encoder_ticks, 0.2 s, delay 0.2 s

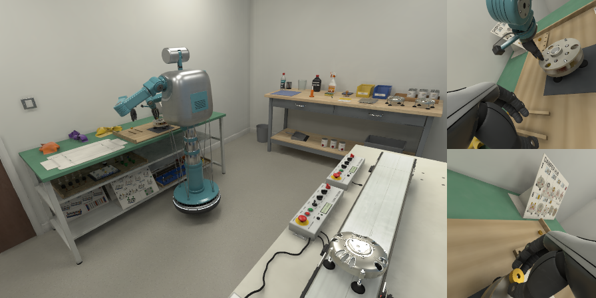R joints 65 -13 -87 52 32 -102 125, 497 9 103, 0 0 -100, 51 -86 0, 20, tips 12 28 124, 24 62 125, 7 64 126. L joints 26 61 -32 112 70 -58 -12, 431 275 166, 0 0 -100, -71 70 0, 34, tips 15 -22 124, 24 -71 125, 7 -71 125. Torso joints 410. Base. Camera -1534 1245 739, 62 -67 -41, -75 -66 -4
2790,1905,1064,2639,2413,882,3465,20,12,28,124,24,62,125,7,64,126,2342,2741,1687,3325,2847,1386,1912,34,15,-22,124,24,-71,125,7,-71,125,410,0,0,2048

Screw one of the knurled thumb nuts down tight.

2789,1905,1064,2639,2413,882,3466,33,14,23,124,23,70,125,7,72,125,2342,2741,1687,3325,2847,1386,1912,34,15,-22,124,24,-72,126,7,-71,125,410,0,0,2048
